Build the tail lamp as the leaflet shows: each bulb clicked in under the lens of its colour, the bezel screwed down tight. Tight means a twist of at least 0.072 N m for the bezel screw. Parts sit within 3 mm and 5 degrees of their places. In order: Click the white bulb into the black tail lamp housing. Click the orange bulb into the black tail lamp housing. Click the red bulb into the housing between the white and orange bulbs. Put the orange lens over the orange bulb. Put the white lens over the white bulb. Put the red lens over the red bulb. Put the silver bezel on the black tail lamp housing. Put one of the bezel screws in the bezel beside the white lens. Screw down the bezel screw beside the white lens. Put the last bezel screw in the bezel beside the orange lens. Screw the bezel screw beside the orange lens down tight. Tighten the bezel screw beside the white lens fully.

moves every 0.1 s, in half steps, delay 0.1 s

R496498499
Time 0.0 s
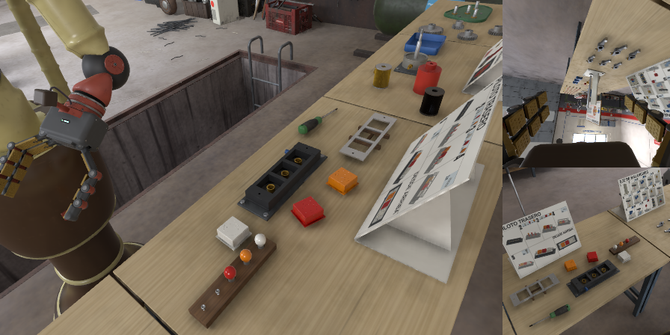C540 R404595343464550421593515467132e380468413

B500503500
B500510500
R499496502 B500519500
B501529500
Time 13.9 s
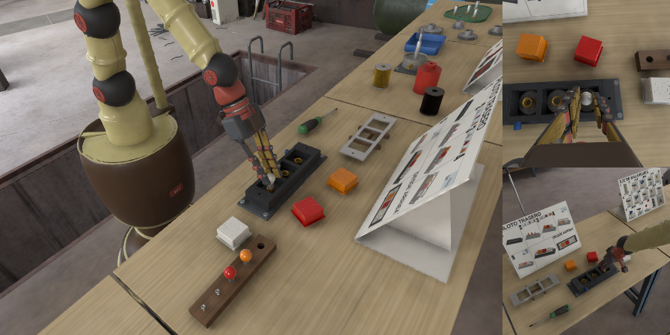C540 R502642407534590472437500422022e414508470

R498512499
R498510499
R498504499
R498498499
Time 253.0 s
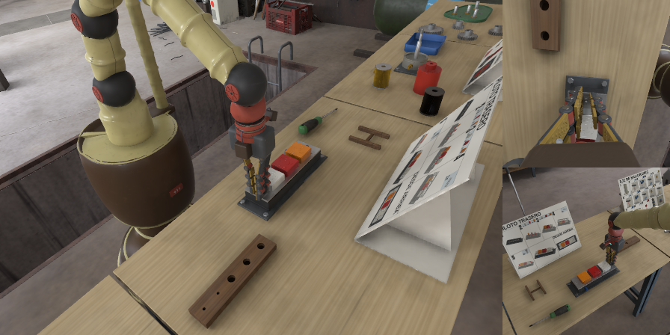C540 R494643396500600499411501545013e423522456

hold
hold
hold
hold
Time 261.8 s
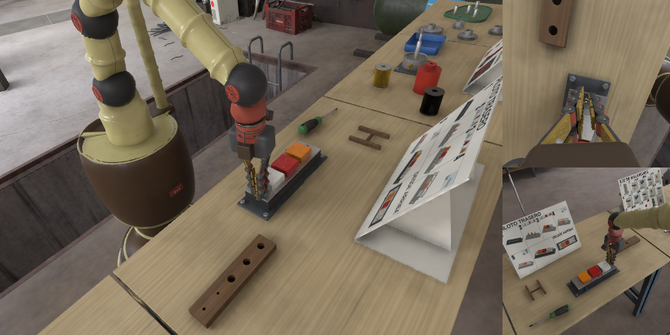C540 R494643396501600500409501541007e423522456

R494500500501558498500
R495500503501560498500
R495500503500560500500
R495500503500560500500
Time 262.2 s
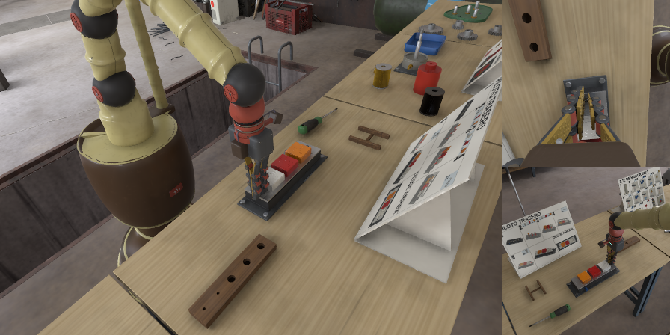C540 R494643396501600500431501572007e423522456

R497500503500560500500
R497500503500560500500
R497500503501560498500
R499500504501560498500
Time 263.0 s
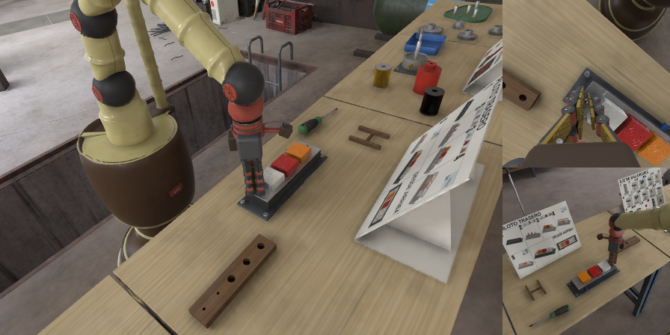C540 R493643397501600499505501600008e422521457

R501500502500560500500
R503500503501556498514
R502500501501536498506
hold
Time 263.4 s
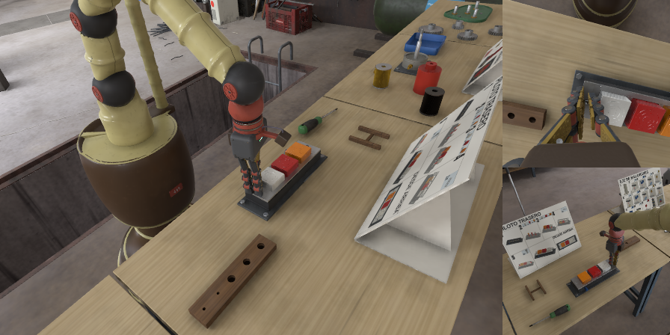C540 R493643398500600500542500591007e423521457

R502500499498504499500
hold
R502500499499502498500
R502500499499494498500
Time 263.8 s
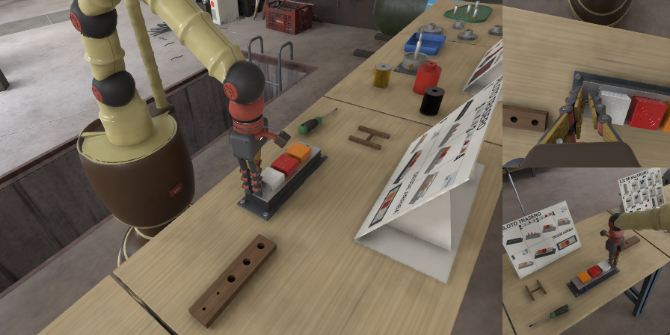C540 R493643398500600500544500590012e423521457

R503500497499458498500
R502500494499416498500
R502500492498392499500
R502500494498386499500
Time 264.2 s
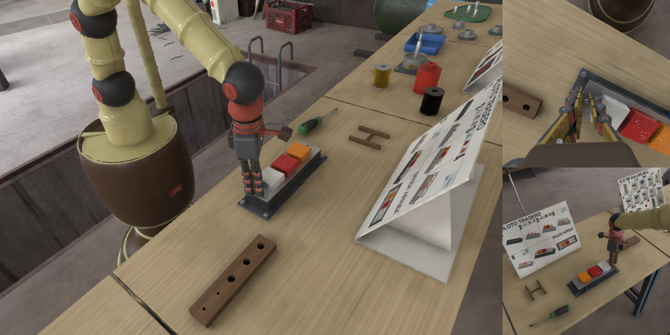C540 R493643397501600499507501600013e423521457

R499500496498384499500
R497500495500384500500
R500502494500386500500
R502500494500394500487
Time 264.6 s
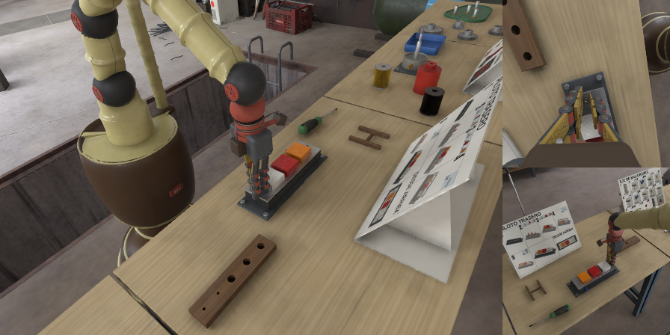C540 R494643396500600500432501574013e423521456

R501500496498430499500
hold
hold
R499500498501500498500
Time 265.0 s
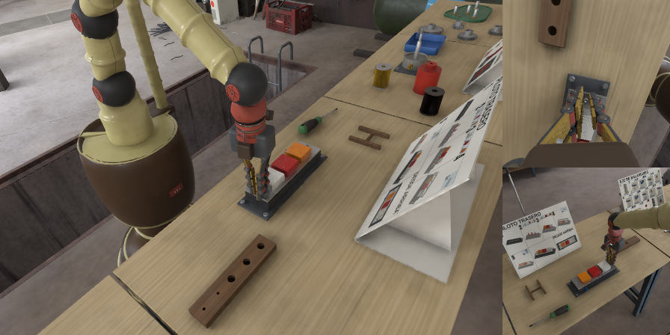C540 R494643396500600499409501540008e423522456

hold
hold
hold
R496500501500524500500
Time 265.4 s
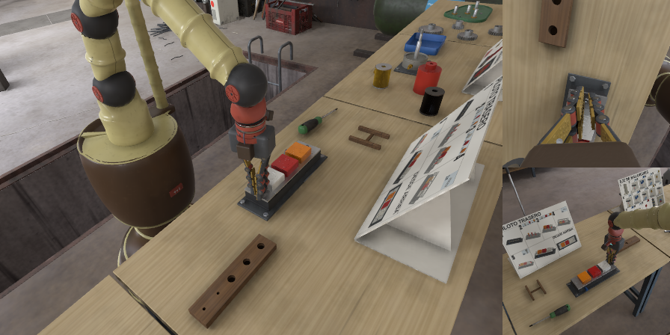C540 R494643396501600500408501540007e423522455

R496500501500546500500
R495500503501558498500
R495500503501560498500
R495500503500560500500
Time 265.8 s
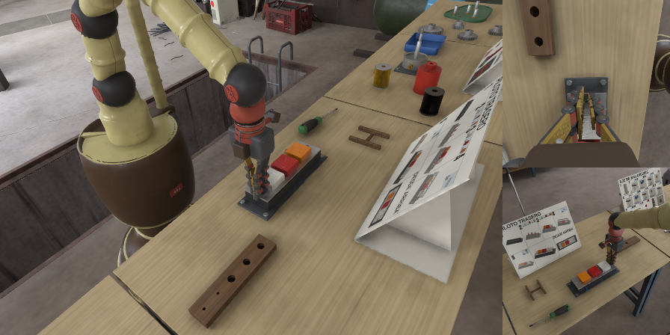C540 R494643396501600499424501565008e423522456

R495500503500560500500
R497500503500560500500
R497500503501560498500
R497500503501560498500
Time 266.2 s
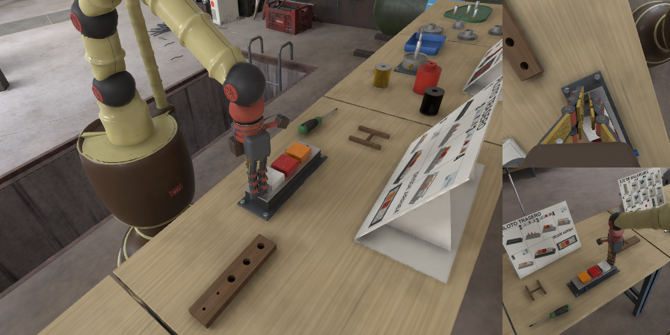C540 R493643396500600499456501590007e423521456

R499500504501560498500
R499500504500560500500
R499500504500560500500
R499500504501560498500
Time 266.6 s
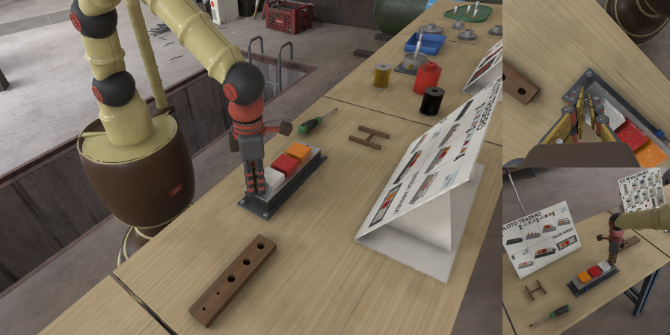C540 R493643397500600499495501600007e423521457

R501500502501560498500
R501500502501560498500
R501500502501556498514
R500500500501536498505
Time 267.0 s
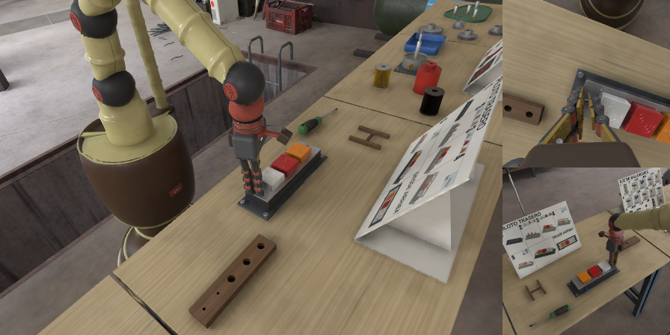C540 R493643398500600500535500594007e423521457

R500500500500516500500
hold
hold
R501500498499502498500
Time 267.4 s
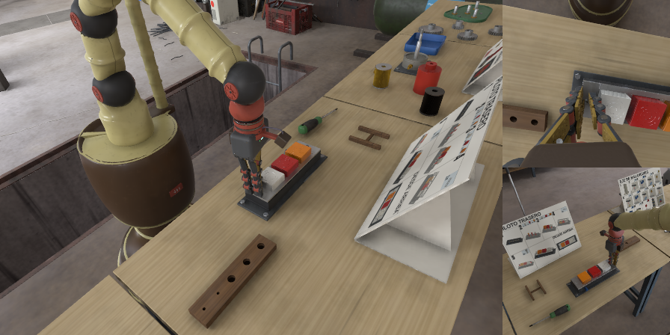C540 R493643398500600500544500590011e423521457

R501500498499494498500
R501500498499456498500
R501500496498416499500
R497500495498392499500
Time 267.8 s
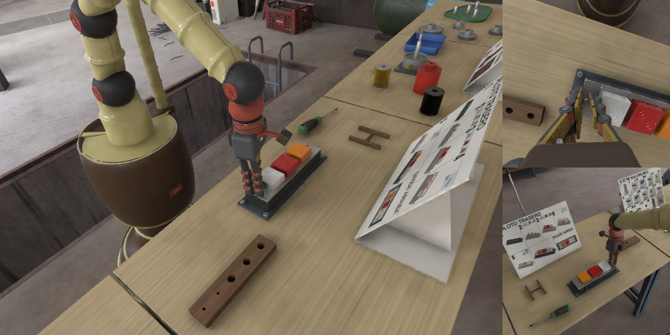C540 R493643398501600500526500597013e423521457

R496500493498386499500
R496500493498386499500
R498500493498386501500
R502500494498384501500
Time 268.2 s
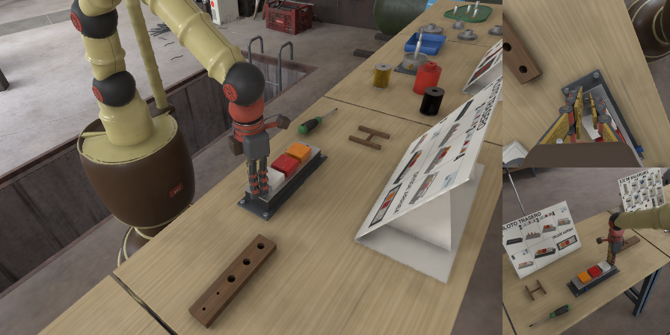C540 R494643397501600500449501586012e423521456

R504500495498392499487
R501500496500430500500
R499500498500472500500
hold
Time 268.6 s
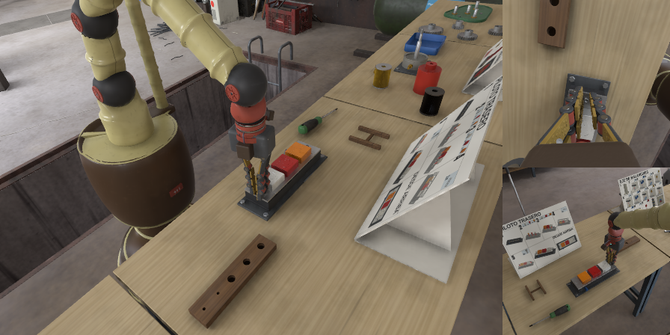C540 R494643396500600500409500541010e423522456

hold
hold
hold
hold
R496502501500524500500
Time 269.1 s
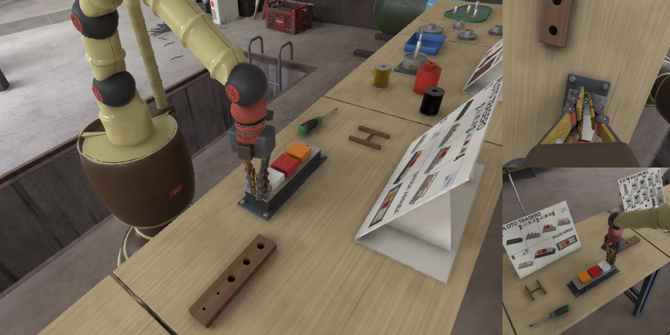C540 R494643396501600500408501540008e423522456

R496502501500546500500
R495502503501558498500
R495502503501560498500
R495502503501560498500
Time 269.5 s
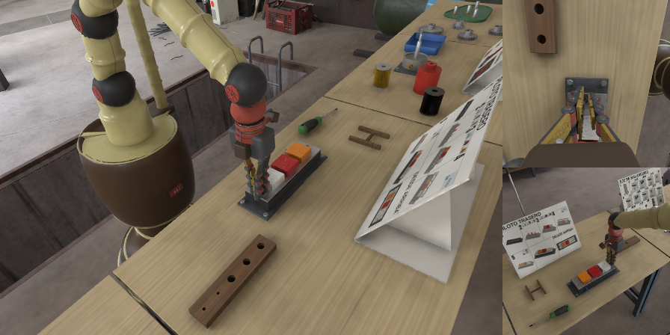C540 R494643396500600499421501561007e423522456

R497504503501560498500
R497504503501560498500
R499504504501560498500
R499504504501562498500
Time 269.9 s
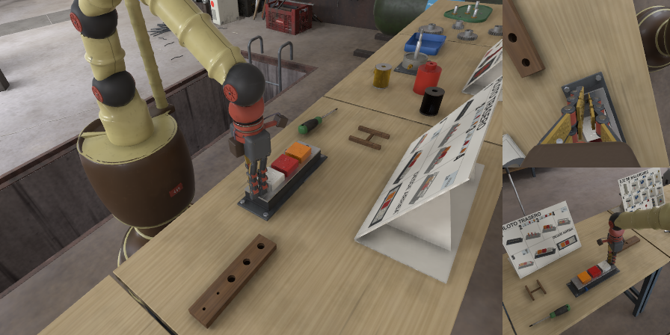C540 R493643396501600499451501587007e423521456

R501504504500562500500
R501504504501560498500
R503504505501560498500
R505504504501560498500
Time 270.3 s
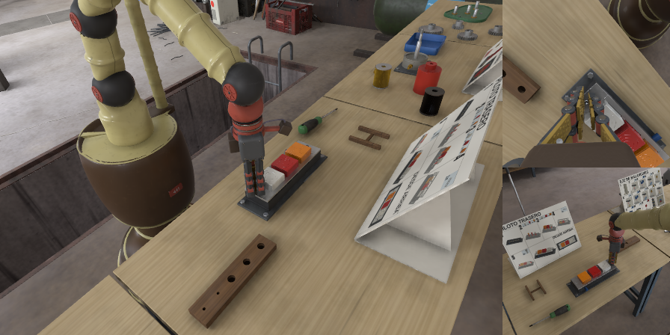C540 R492643397500600499490501599007e423521456

R505502504501560498500
R508502502499560498500
R508502502499556498500
R508502500499536498500
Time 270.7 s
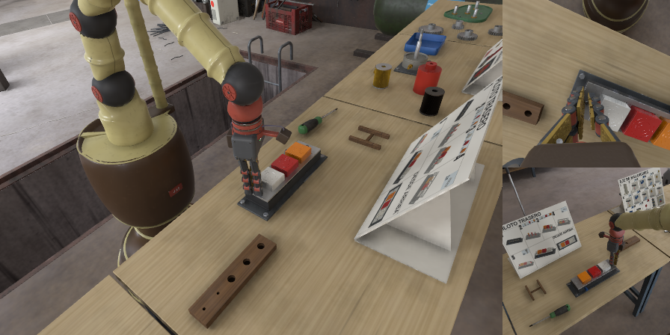C540 R492643398500600500530500595006e423521457

R509502498499516498500
hold
hold
R499498502500500500500
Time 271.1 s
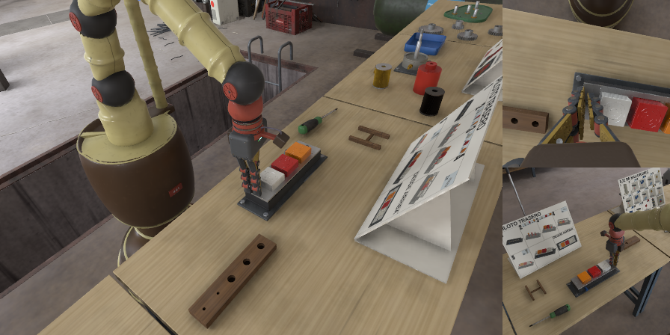C540 R492643398499600500545501590004e423521457

R503496505
hold
hold
R497496503500500500500
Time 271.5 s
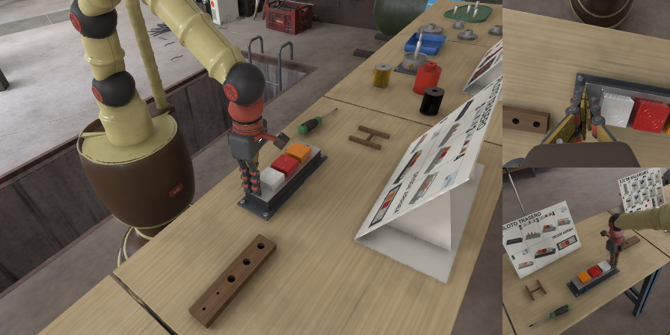C540 R492644398498600500544501590000e423521457

hold
hold
hold
R498496501500500500500
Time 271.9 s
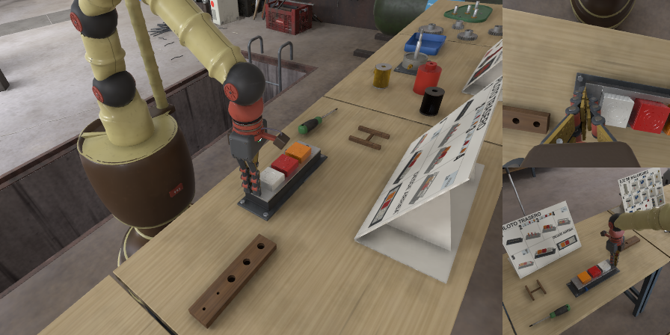C540 R491644398498600499544502590000e422521457

hold
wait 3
R498496499500500500514
R498496499500500500513
hold
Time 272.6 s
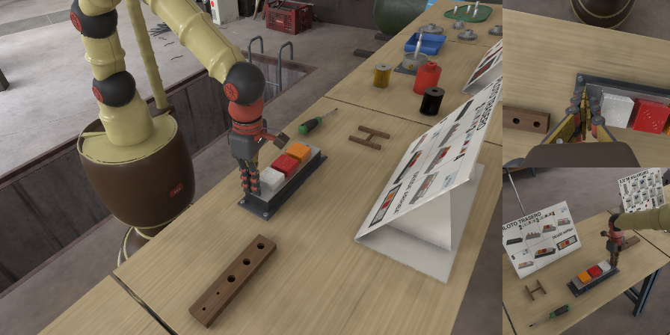C540 R491644398498600499544502590000e422521457

hold
hold
R498498501
hold
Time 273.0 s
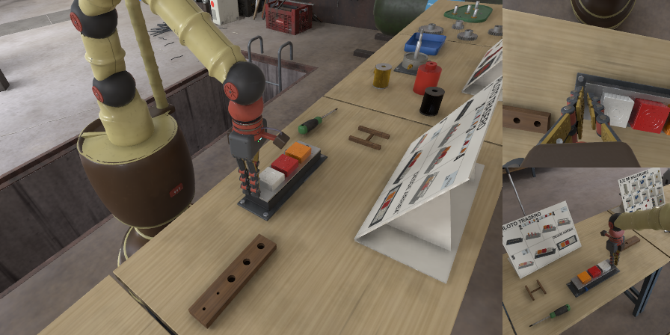C540 R491643398498600499544502590011e422521457

hold
R500500500502482494500
R509500498502440494500
R511500497501404496500
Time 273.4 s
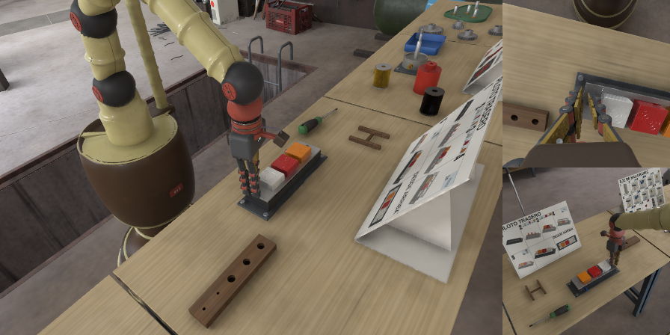C540 R492643398500600499536501593012e422521457

R512500495498388499500
R510500495499384498500
R510500495499384498500
R509500497501384498500
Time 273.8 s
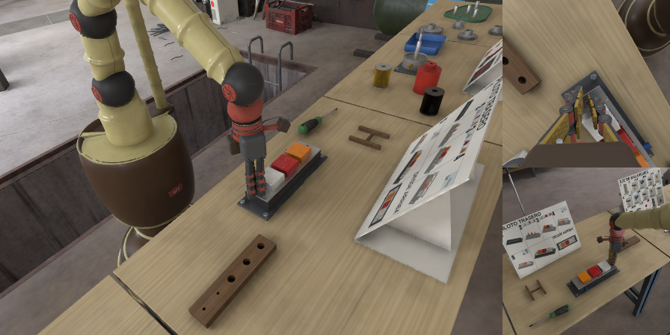C540 R492643396500600499460501592012e423521456

R508500500500384500500
R506500502500404500487
R501500504501448498500
R499500504501484498500
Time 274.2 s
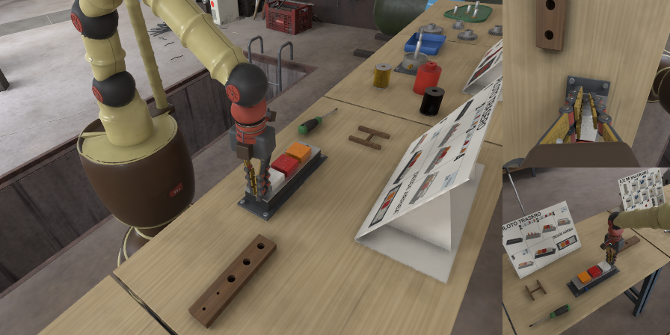C540 R494643395500600499409501543012e424522456

hold
hold
hold
hold
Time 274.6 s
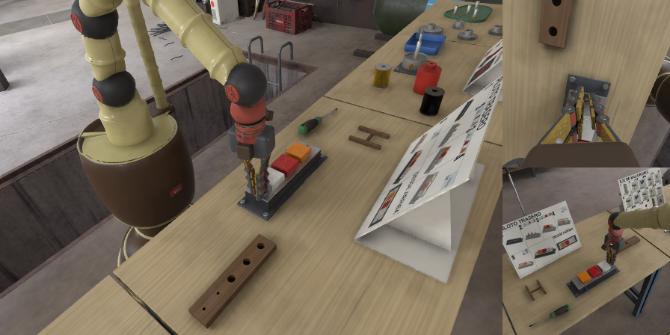C540 R494643396501600499409501540008e423522456

hold
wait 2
R497500503500522500500
R495500503500544500500
R495500503501558498500
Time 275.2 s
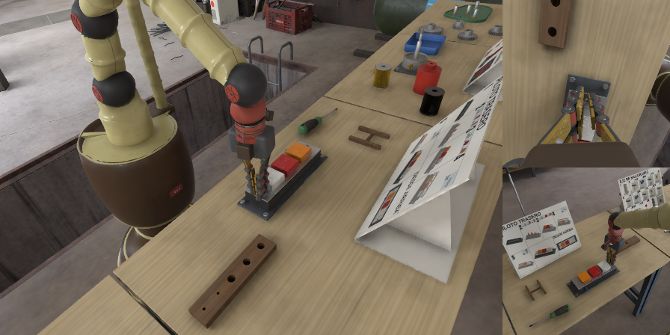C540 R494643396501600499411501545008e423522456

R495500503501556498500
R497500503500544500500
R497500503500530500500
R498500501500522500500
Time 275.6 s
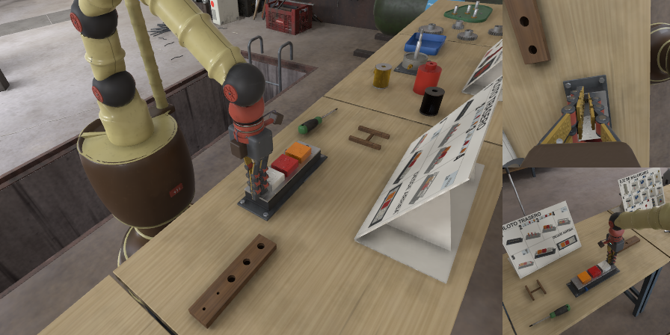C540 R494643396501600499432501573007e423521456

R498500501501520498500
R498500501502520499500
R498496499500500500500
hold
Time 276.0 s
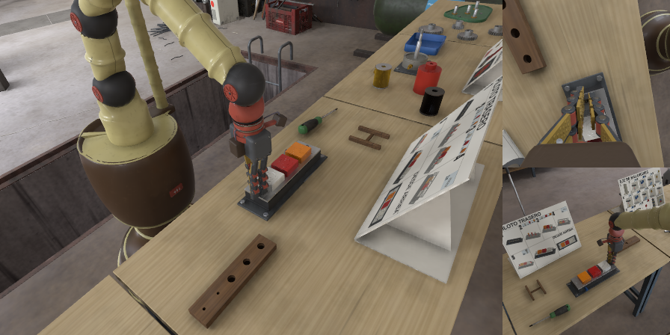C540 R493643396501600499443501582007e423521456

hold
hold
hold
R498498501500504500500
R498498501501520498500
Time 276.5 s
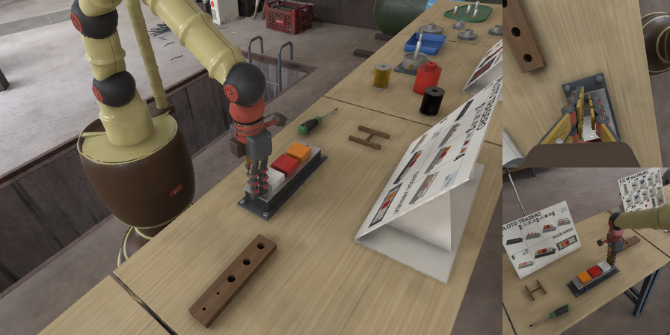C540 R493643396500600499441501581007e423521456

R499500504501540498500
R499500504502550501500
R499500504502552501500
R499500504500552500500
